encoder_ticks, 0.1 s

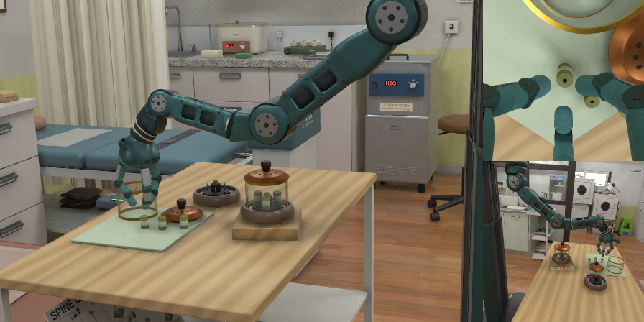R joints 12 44 60 11 -66 163, 666 -102 876, 0 0 -100, -100 -7 0, 28, tips 0 -22 152, 19 11 152, -19 11 152. Torso joints 660. Base. Camera 86 1529 1385, 20 -95 -24, -98 -19 -4
2180,2553,2730,2171,1301,3907,28,0,-22,152,19,11,152,-19,11,152,660,0,0,2048

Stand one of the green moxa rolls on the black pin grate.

2180,2550,2733,2171,1301,3904,27,0,-22,152,19,11,152,-19,11,152,660,0,0,2048
